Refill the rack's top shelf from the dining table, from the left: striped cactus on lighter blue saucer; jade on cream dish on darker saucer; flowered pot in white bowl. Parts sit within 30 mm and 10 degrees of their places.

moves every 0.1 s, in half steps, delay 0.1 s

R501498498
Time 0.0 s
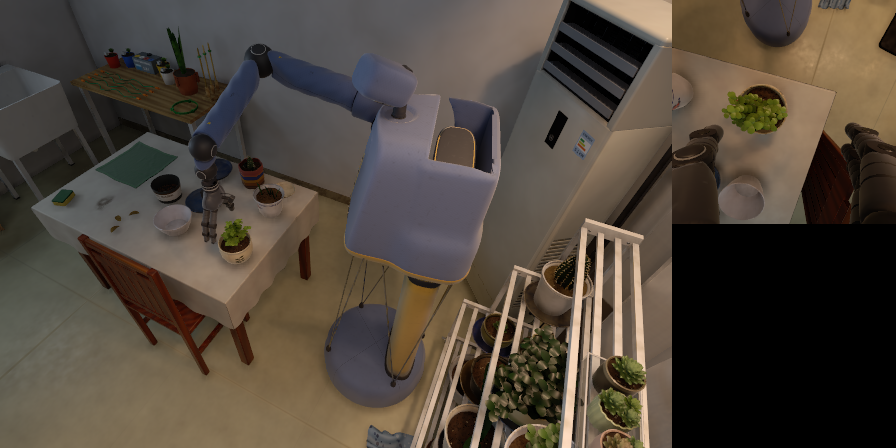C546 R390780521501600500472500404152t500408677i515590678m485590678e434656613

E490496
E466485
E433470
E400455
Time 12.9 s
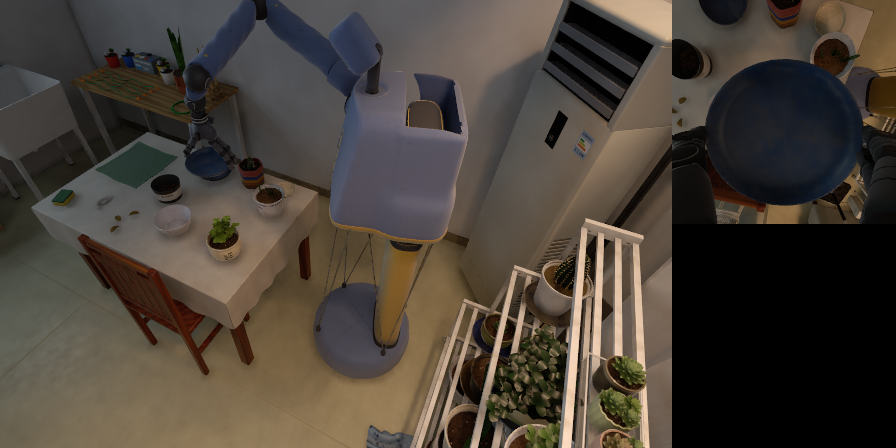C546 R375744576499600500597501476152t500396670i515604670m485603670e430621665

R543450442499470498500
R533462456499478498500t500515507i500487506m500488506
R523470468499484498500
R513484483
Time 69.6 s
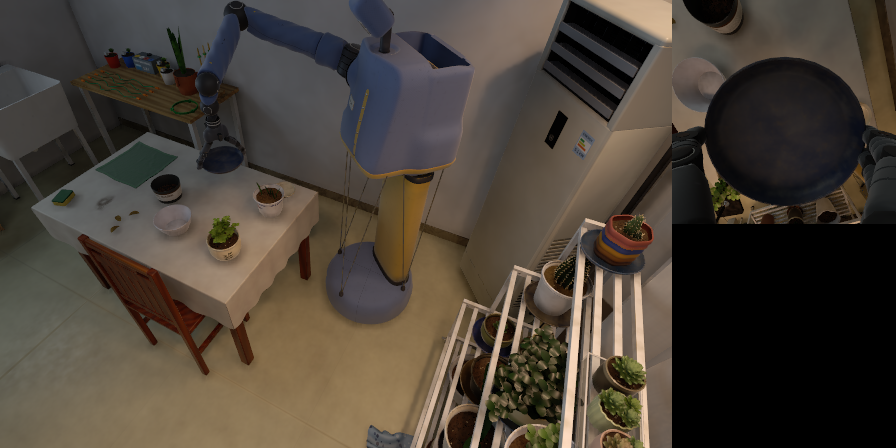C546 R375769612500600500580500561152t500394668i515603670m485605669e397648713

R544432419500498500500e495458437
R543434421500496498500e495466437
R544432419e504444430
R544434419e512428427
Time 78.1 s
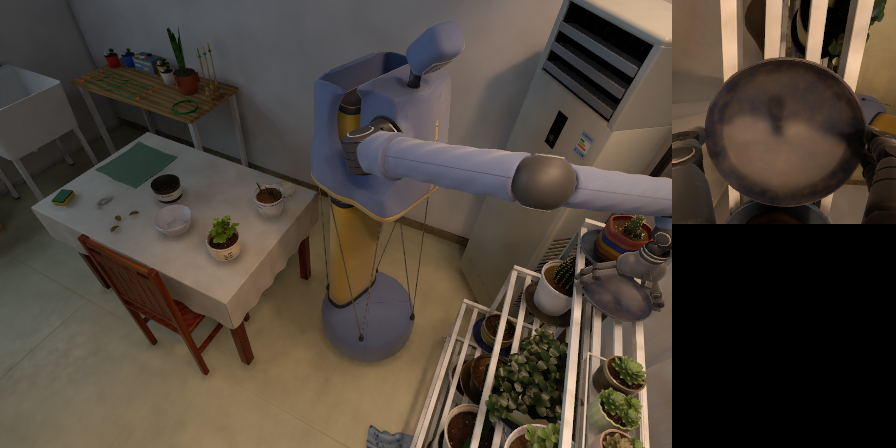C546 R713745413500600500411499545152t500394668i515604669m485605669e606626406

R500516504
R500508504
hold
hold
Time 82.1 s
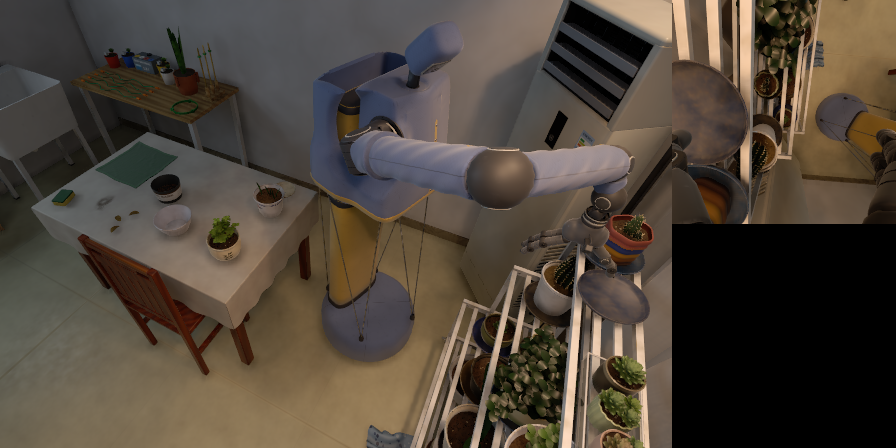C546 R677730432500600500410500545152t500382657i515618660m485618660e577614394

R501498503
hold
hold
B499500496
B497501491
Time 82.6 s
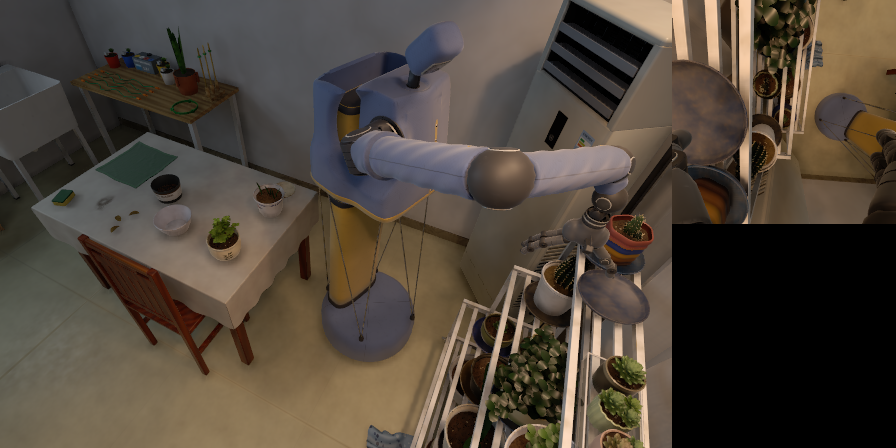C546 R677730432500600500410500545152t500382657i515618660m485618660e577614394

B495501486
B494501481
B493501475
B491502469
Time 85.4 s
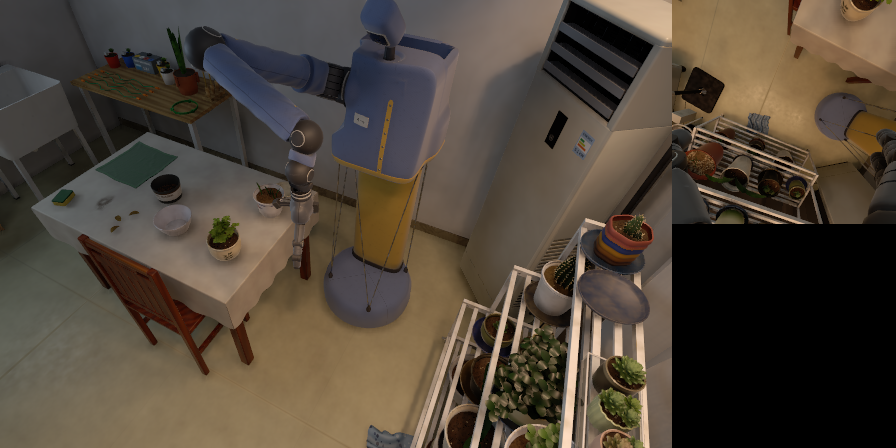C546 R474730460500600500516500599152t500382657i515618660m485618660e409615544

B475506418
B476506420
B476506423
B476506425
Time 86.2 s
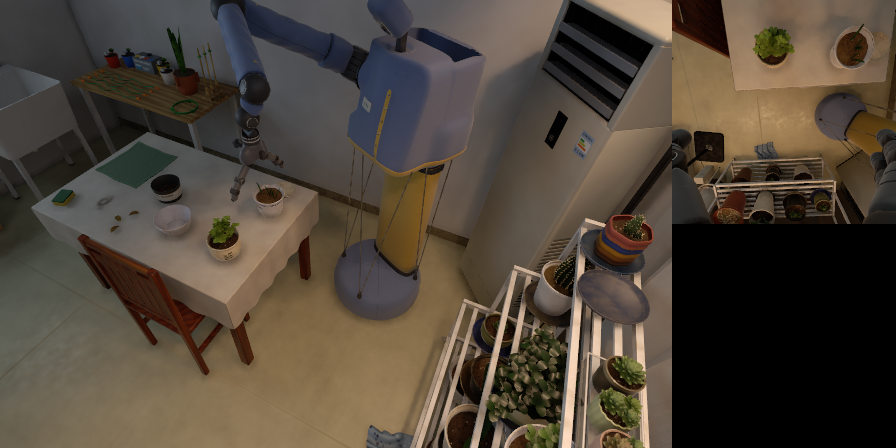C546 R431730527500600500559500581152t500382657i515618660m485618660e411615632

B482504441
B483504446
B484504451
B486503455
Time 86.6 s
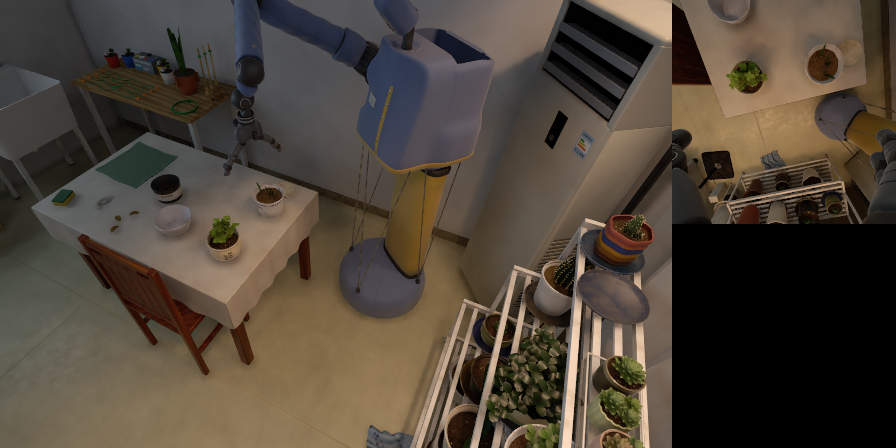C546 R424730557500600500572500569152t500382657i515618660m485618660e422615664

B488503459
B489503464
B490502470
B492501475
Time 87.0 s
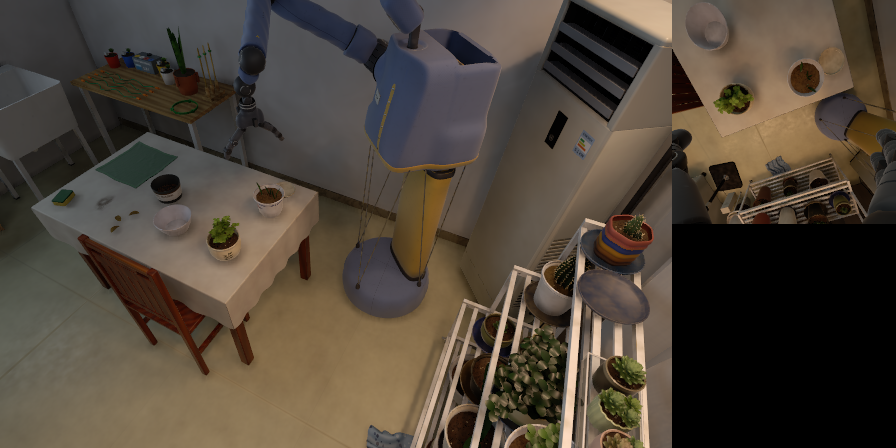C546 R422730579500600500580500560152t500382657i515618660m485618660e433615684

B494501480
B496501485
B497501491
hold
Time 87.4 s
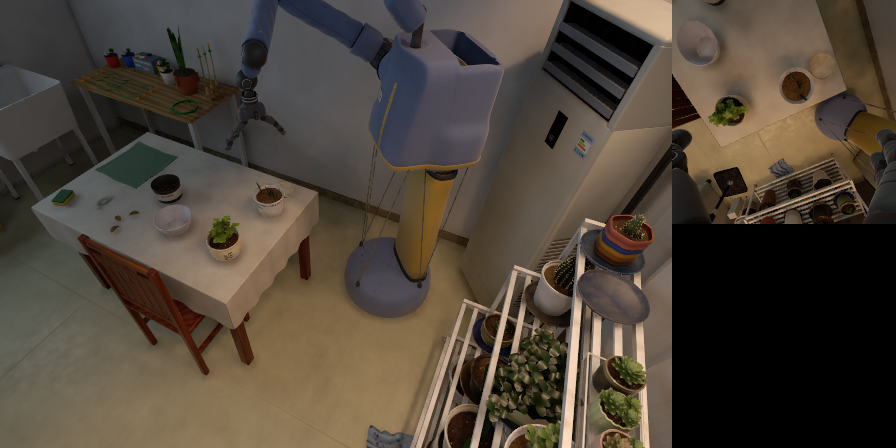C546 R422730590500600500584500554152t500382657i515618660m485618660e440615694

hold
hold
hold
hold
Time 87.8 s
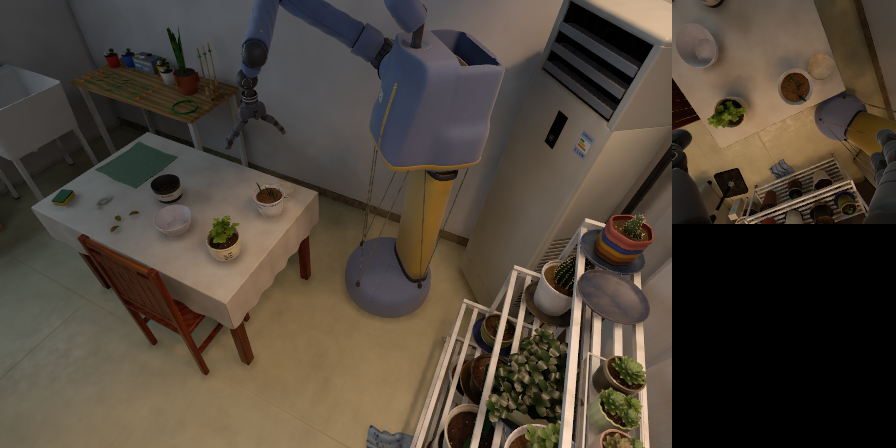C546 R422730590500600500584500554152t500382657i515618660m485618660e441615695

R506514508500506500500t500507507i500491505m500491505
R510534520500512500500t500511511i500487509m500487509
R512552532500516500500t500511510i500487509m500487509
R514564542500520500500t500514510i500490507m500490507
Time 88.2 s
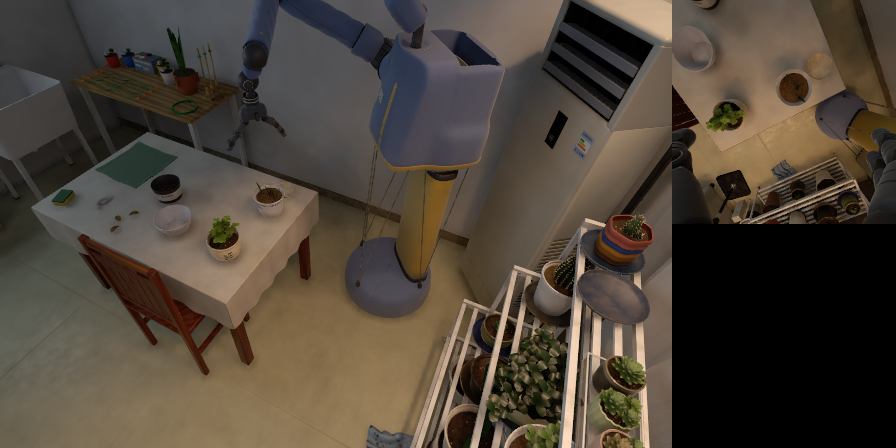C546 R423734593500600500587500550152t500386662i515612664m485612664e440617697

R514578548500524500500t500516510i500486509m500486509e482552542
R516584552500526500500t500514509i500487508m500487508e484554544
R518586554500526500500t500512506i500488507m500488507e484560546
R518586554500528500500t500510503i500488504m500488504e486564548
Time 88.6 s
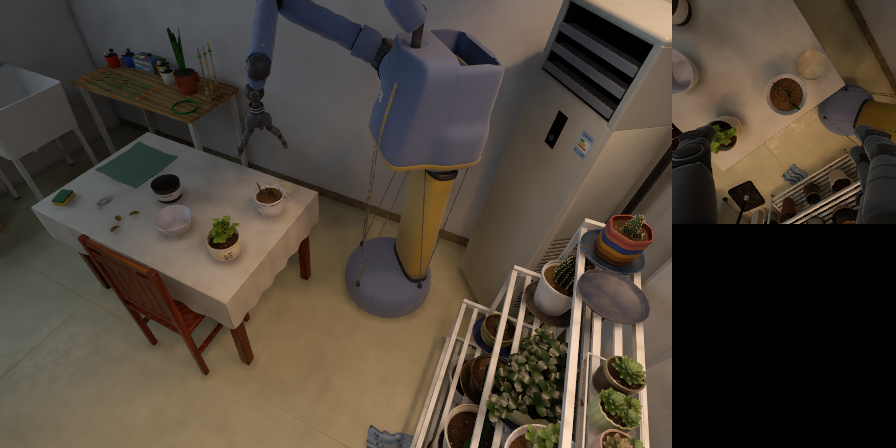C546 R425750603500600500594500535152t500403674i515597674m485597674e436627706

R516586554500528500500t500499499i500499500m500499500e488564546
R518586552500526500500t500499500i500499501m500499501e490564546
R518584552500528500500t500498500i500497500m500497500e492564546
R518586554500528500500t500503501e494564546
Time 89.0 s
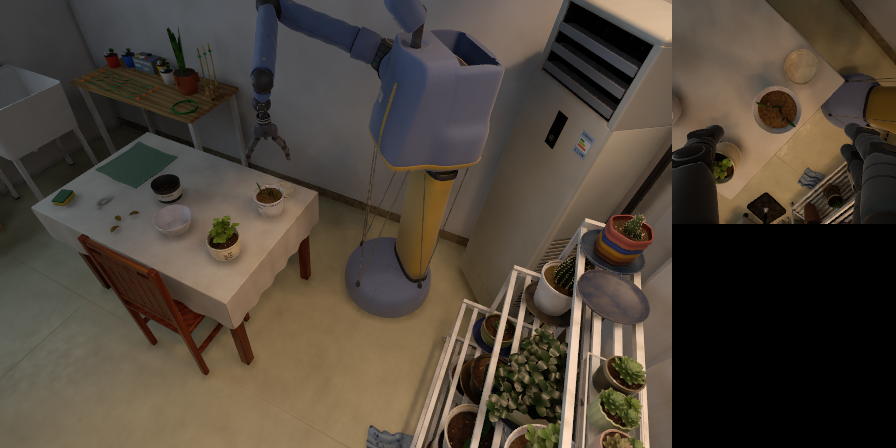C546 R428770615500600500599500515152t500408676i515590677m485590677e434640715

R516584554500528500500t500505500e496566546
R516586554500526500500t500503500i500501500m500501500e500564548
R516586554500526500500t500503501i500498501m500498501
R516584554500528502500t500501500i500499500m500499500
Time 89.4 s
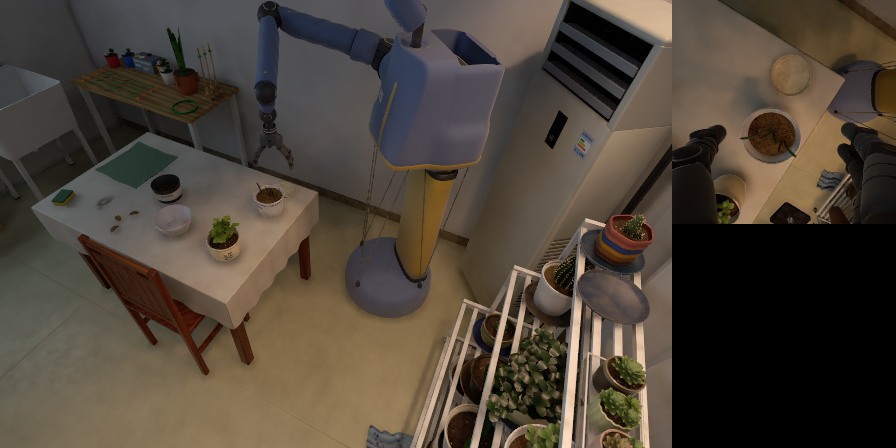C546 R431789627500600500600500494150t500413677i515585678m485585678e433653724

R516584552500528502500t500502501i500497501m500497501
R516584554500528500500e508560542
R514576548500532500500t500502500i500498500m500498500
R512570538500534502500
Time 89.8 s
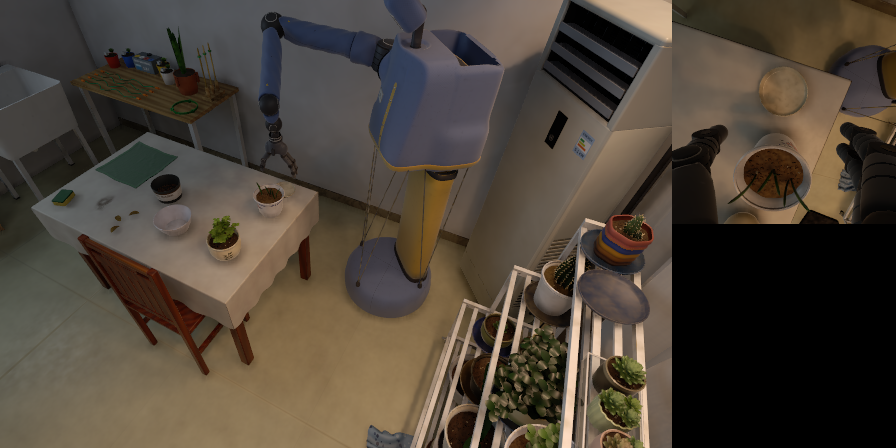C546 R434808639500600500596500473147t500414678i515583679m485583679e434667733

R512574534500524502500t500501500i500499500m500499500
R510576534500512500500t500498499i500503499m500503499
R508576528500506500500t500498499e506550520
R506570520e504544510
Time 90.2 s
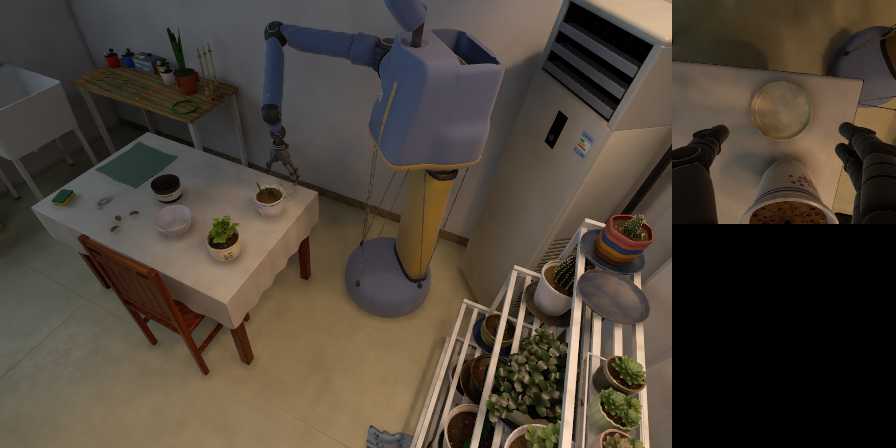C546 R436825648500600501590500456145t500415677i515582679m485582679e435679739

R504554510e504542508
R502538502e506542510
R504518500e508532514
Re506516512
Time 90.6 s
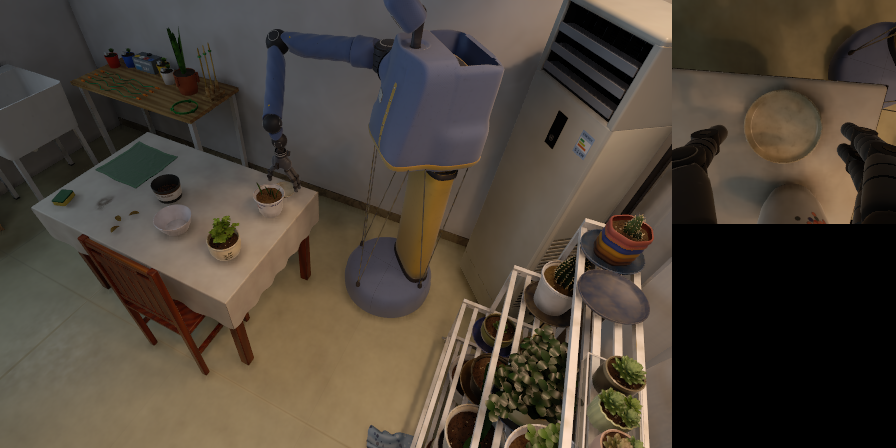C546 R437838651500600500589500455148t500414677i515584678m485584678e436688740

hold
R502498498
hold
hold
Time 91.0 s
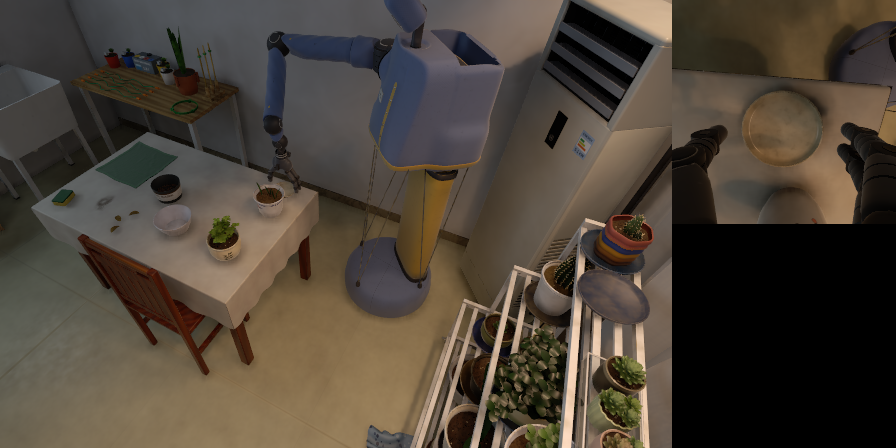C546 R437839651500600500589500455148t500414677i515584678m485584678e437690741

hold
R500496500
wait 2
R502498498
hold
R502500498
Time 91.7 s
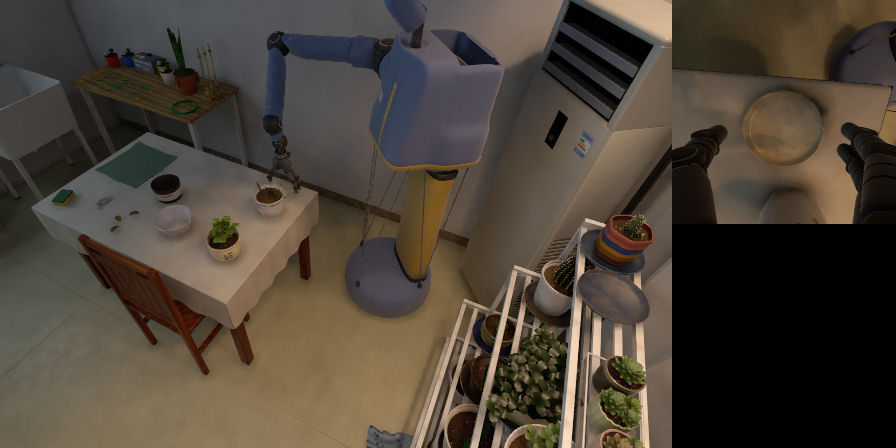C546 R437839651500600500589500455148t500414677i515584678m485584678e437690741

R502504498
R502508500
R502510500
R500508500
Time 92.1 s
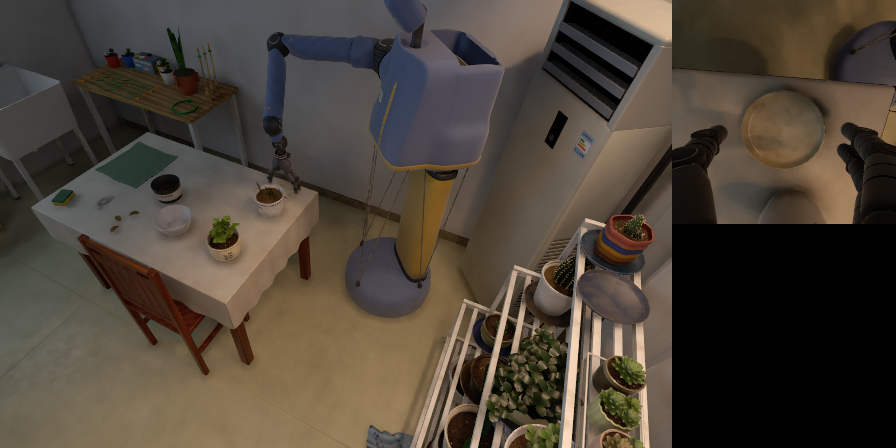C546 R437840651500600500589500455148t500414677i515584678m485584678e437691741

R500508498
R502508498
R504510498
R502508500
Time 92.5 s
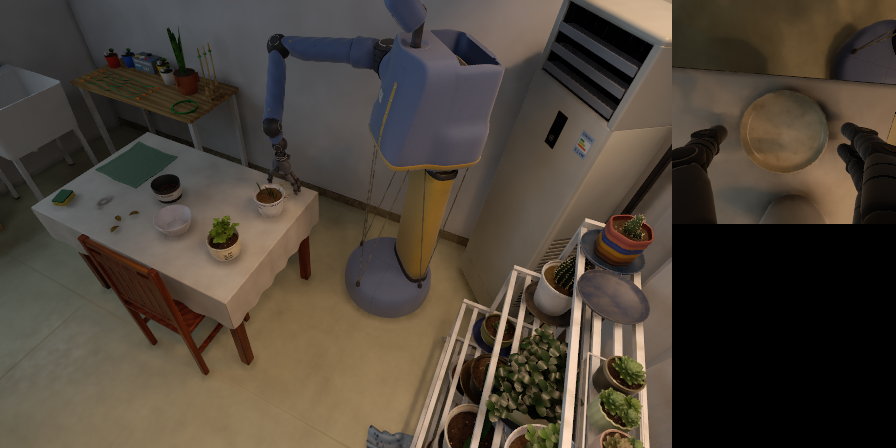C546 R436843651500600500589500455148t500414677i515584678m485584678e437693740

R502508500
R502508498
R502508498
R500508498e500506498
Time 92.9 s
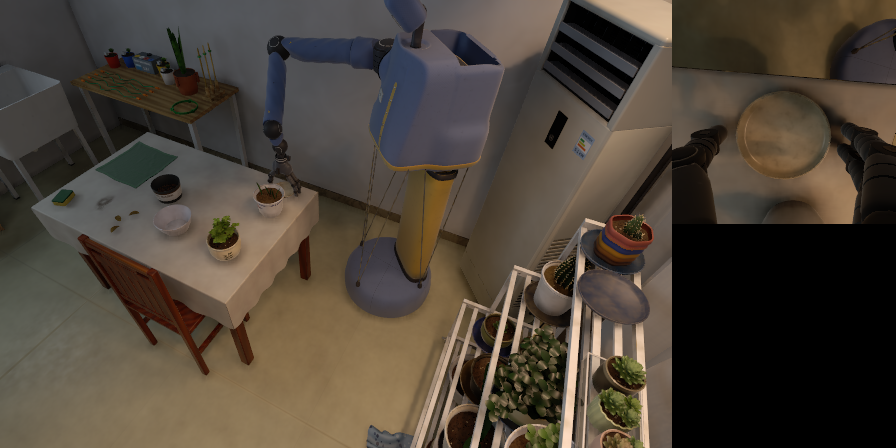C546 R437845651500600500590500455148t500414677i515584678m485584678e437695740

R502508500e500506496
R502508500e500504500
R502496500e502502504
Re502502504
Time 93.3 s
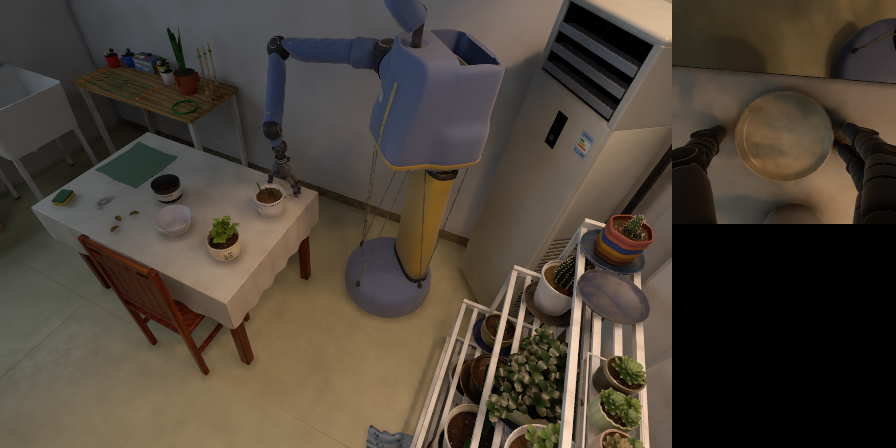C546 R436846651500600500590500455149t500414676i515585678m485585678e436695739

hold
hold
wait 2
Rt500509500i500492500m500492500
Rt500514500i500487500m500487500
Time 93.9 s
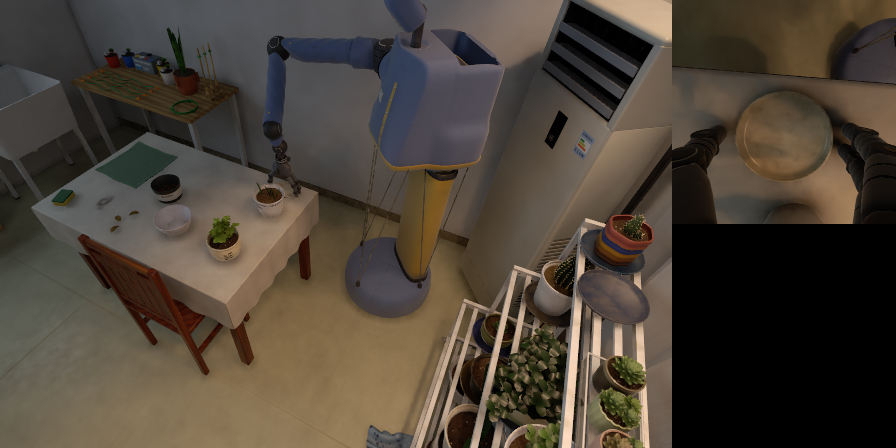C546 R436846651500600500590500455149t500414676i515585678m485585678e436695739

Ri500487500m500488500
Rt500508500i500487500m500488500
Rt500505500i500487500m500487500
Rt500495500i500486500m500499500
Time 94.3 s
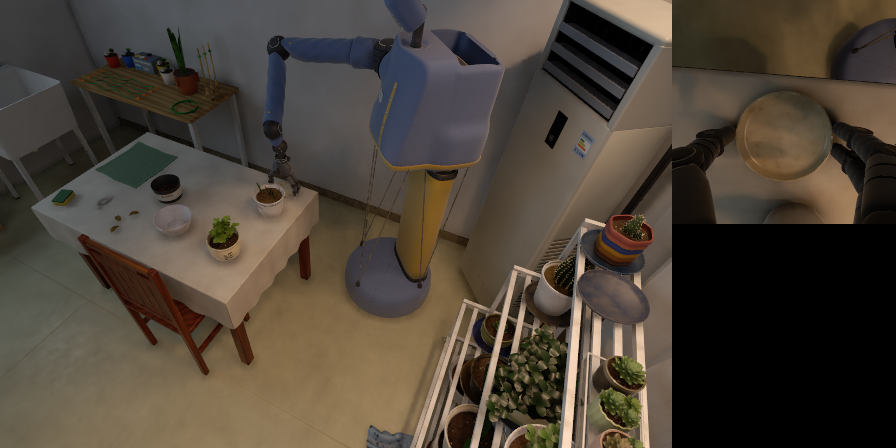C546 R436846651500600500589500455124t500426676i515572678m485573678e436695739

Rt500492501i500486501
Rt500501501i500498501m500497501
Rt500509501i500496501m500492501
R502500500t500516501i500493501m500488501
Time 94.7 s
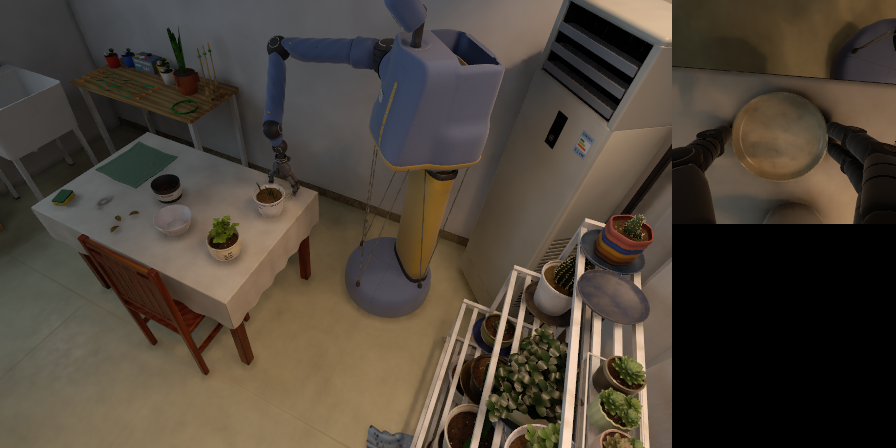C546 R436846651501600500589500455124t500420677i515563677m485571678e436695739

Rt500513502i500490501m500489501
Rt500515502i500486501m500486501
R504490498
R504472498t500515501
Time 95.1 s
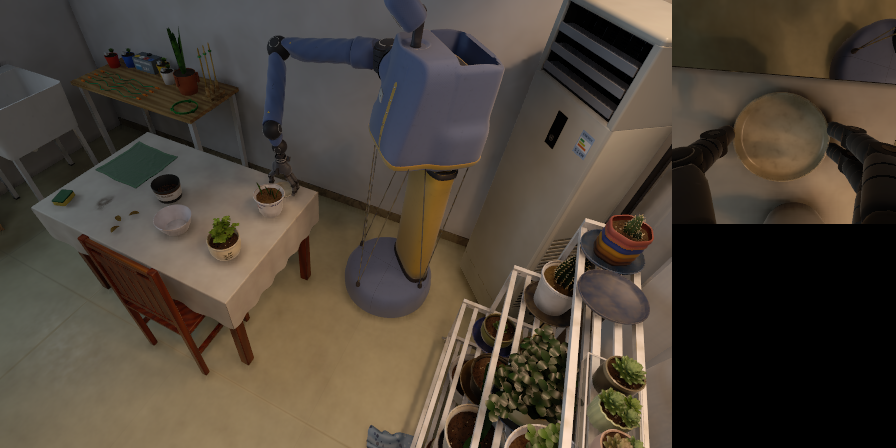C546 R436846651501600500589499455118t500424677i515563678m485567678e436695740

R502446498i500488500m500488500
R502420498
R504402498e506442520
R502392496e506434520
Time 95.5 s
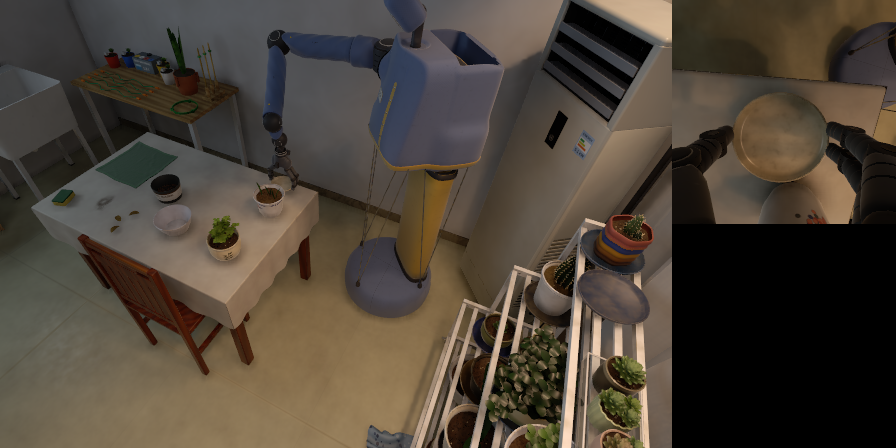C546 R437833651500600500589500455118t500424676i515563678m485566678e437689742

R500386494500500500500e508428516
R500386492
R500386488
R500386484e508434502
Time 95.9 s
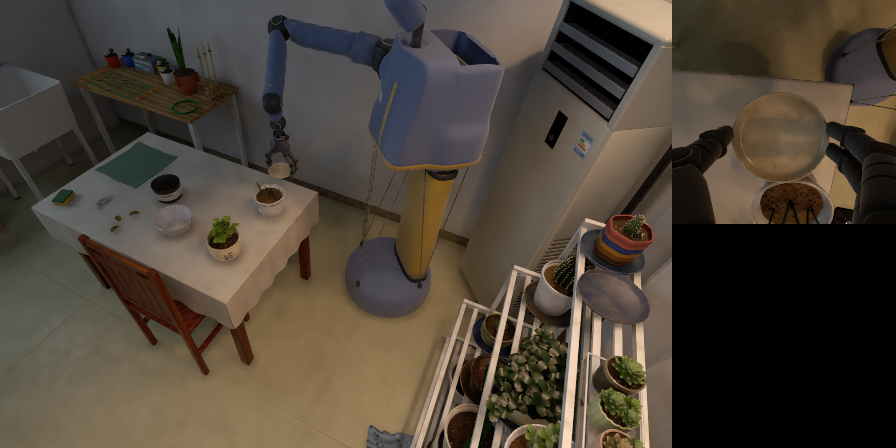C546 R436809650499600499589500455118t500424676i515563678m485566678e439674746

R500386480e508430498
R498388474e508430496
R498390470
R494390464
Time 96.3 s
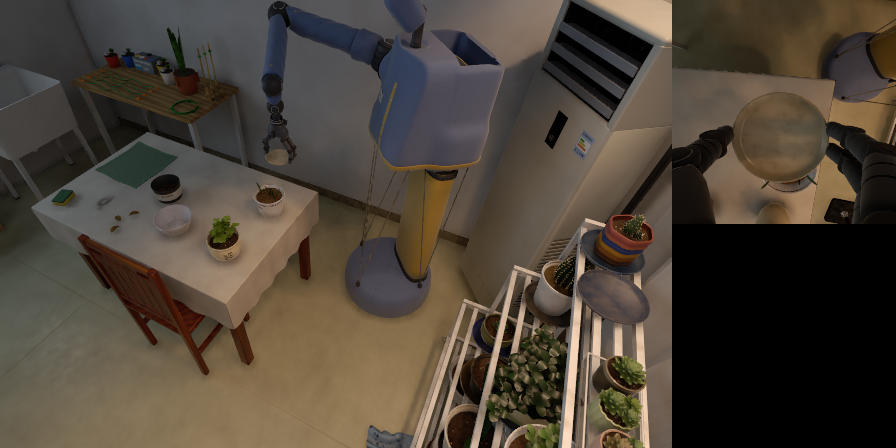C546 R435785646499600500589500455118t500424676i515563678m485566678e441659746

R494396462502494498500
R494408460502480500500e502442474
R494416458500470500500e506430470
R494426458500464500500e510416460
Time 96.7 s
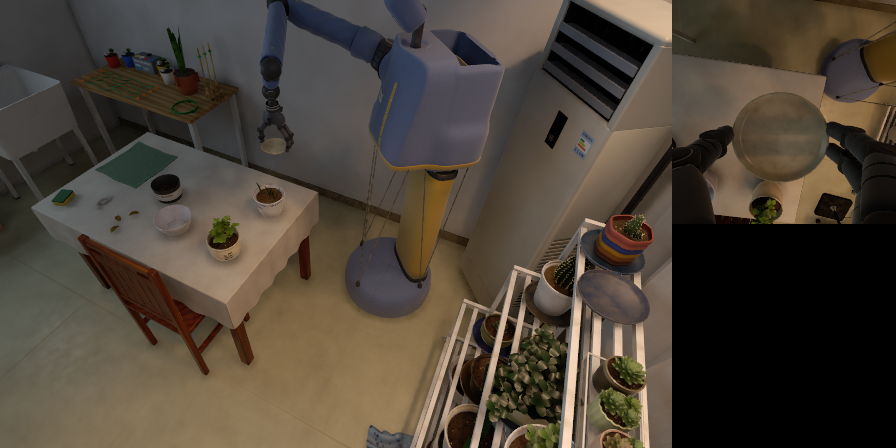C546 R434765638499600500593500464118t500424676i515563678m485566678e442645741

R494430456500462500500e510424460
R494434454500462500500
R494440452500462500500
R492444450500462500500
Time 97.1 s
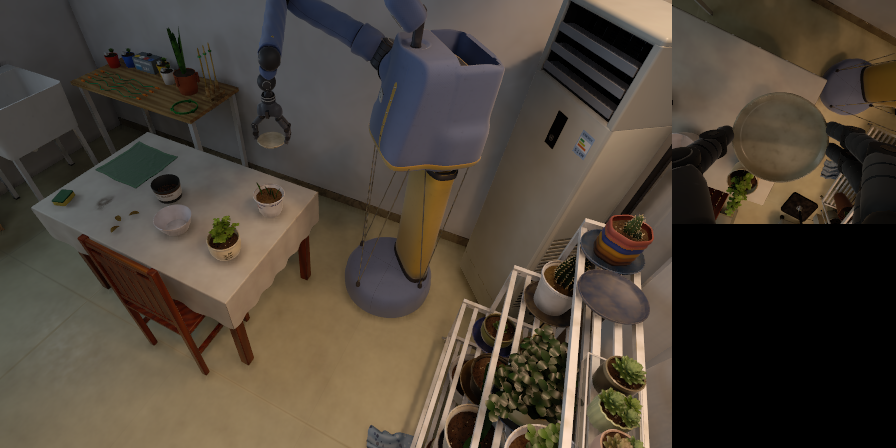C546 R432750629500600500600500491118t500424676i515563678m485566678e443629733

R490448446500462500500
R490450444500462502500
R492454440500462502500e500466448
R492456438500462500500
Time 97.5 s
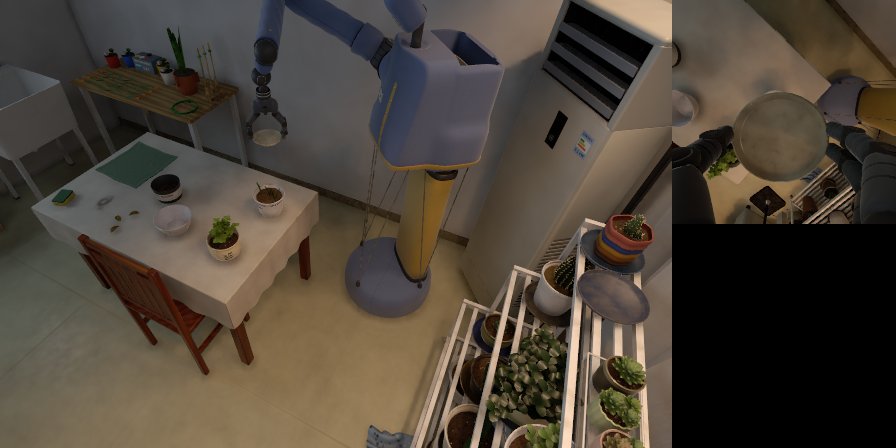C546 R429740617500600499598500520118t500424676i515563678m485566678e443622723

R490462440500464500500
R490468444500468502500
R492476452500474502500
R496482464500480500500
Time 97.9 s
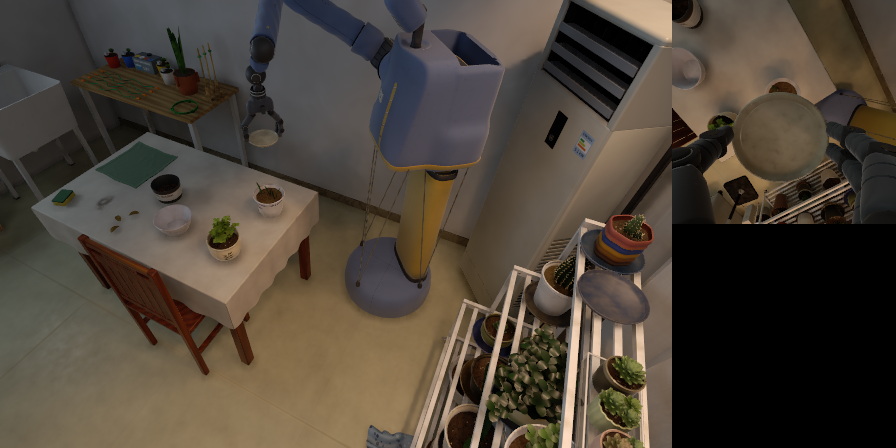C546 R427732605500600500589500545118t500424676i515563678m485566678e443616711

R498486478500488500500
R502492490
hold
hold
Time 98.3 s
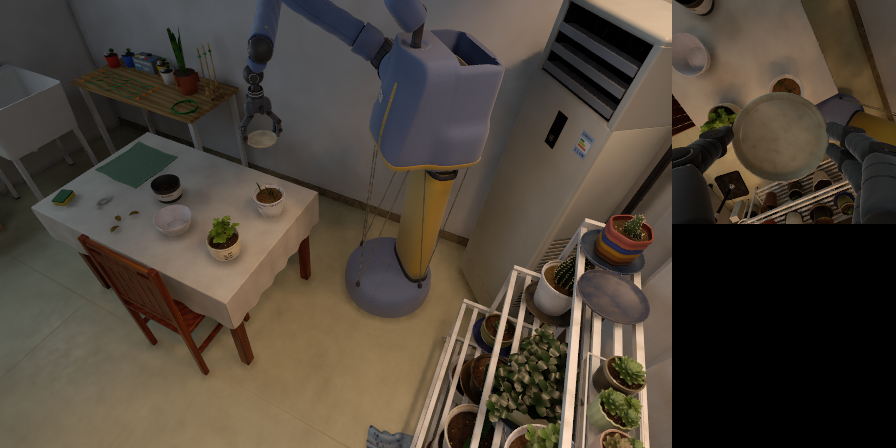C546 R426731601500600500586500551118t500424676i515563678m485566678e443614706

hold
B500500501
B501500504
B503499509
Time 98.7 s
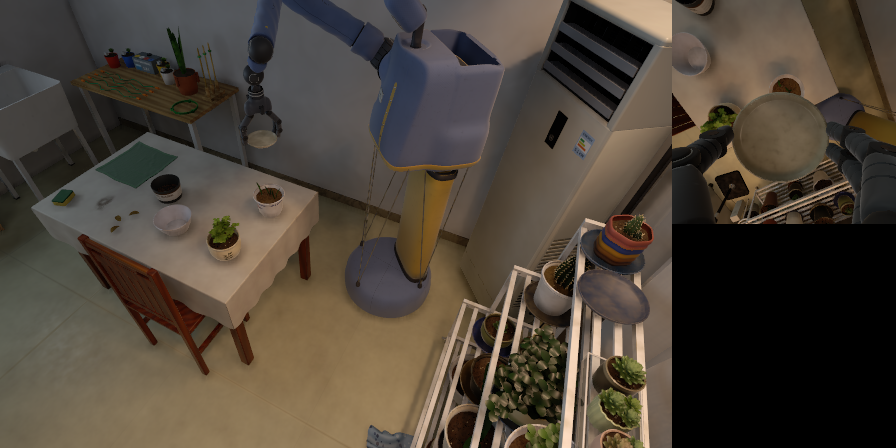C546 R426731601500600500586500551118t500424676i515563678m485566678e442614706

B505499515
R500498498500498500500 B506499520
B508499525
B510499530
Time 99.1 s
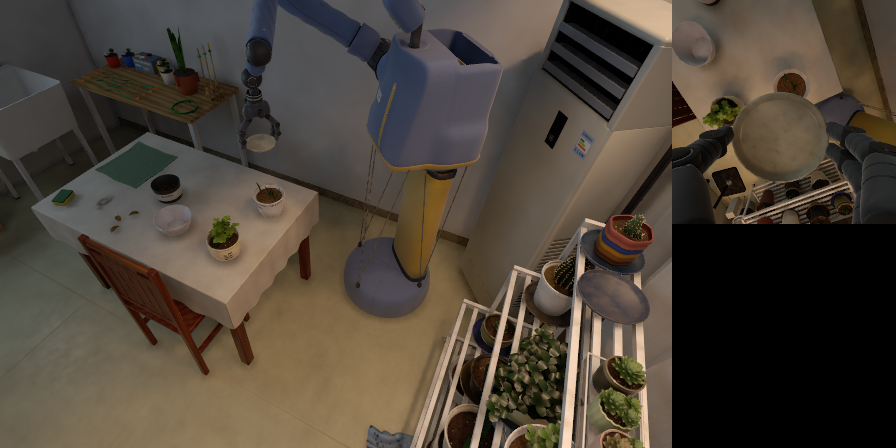C546 R425731592500600500583500556118t500424676i515563678m485566678e437614699

B511498536
B512498541
R504496498t500517502i500489500m500489501 B514498545
B515498549
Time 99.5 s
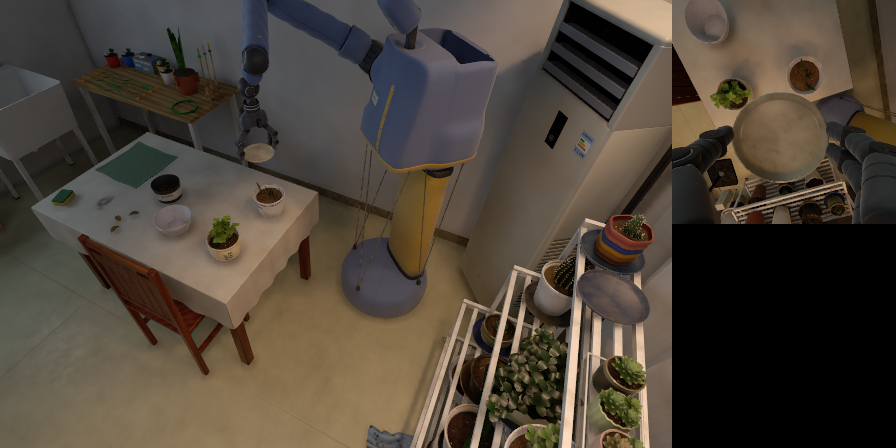C546 R426731573500600500576500565118t500424676i515563678m485566678e426614682

B517498554
B518498558
B519497562
B520497566
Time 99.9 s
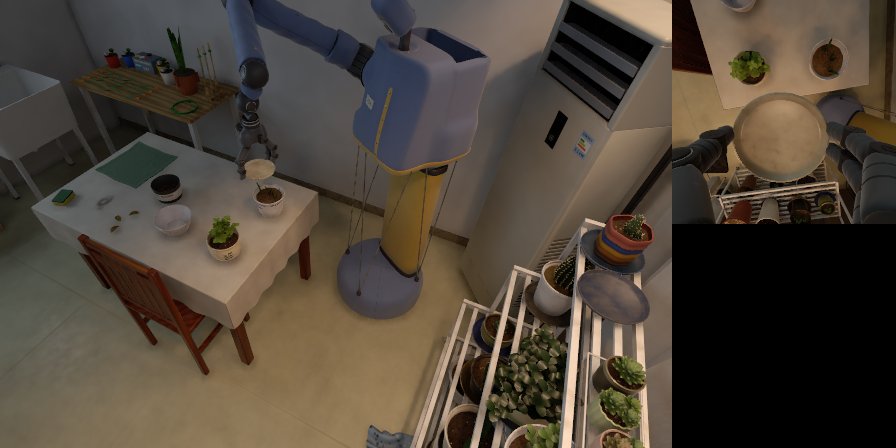C546 R430731545500600500564500577118t500424676i515563678m485566678e413614654

B522497570
B523498572
B523498575
B524497578
